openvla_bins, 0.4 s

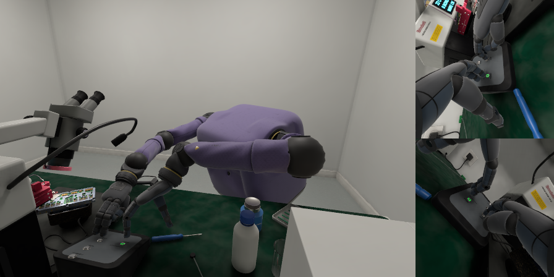R -264 236 547, -20 96 -17, -5 -18 -98, 9, tips 24 68 77, 26 92 107, 7 92 107. L -147 221 500, 7 99 -13, 92 -1 40, 83, tips 17 11 104, 26 -92 107, 7 -92 107. Camera 1189, 2 -96 -28

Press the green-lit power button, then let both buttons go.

127 141 130 128 128 128 23 129 130 126 128 128 128 128 128 128 125 132 127 128 128 128 255 128 128 128 128 128 128 128 128 128
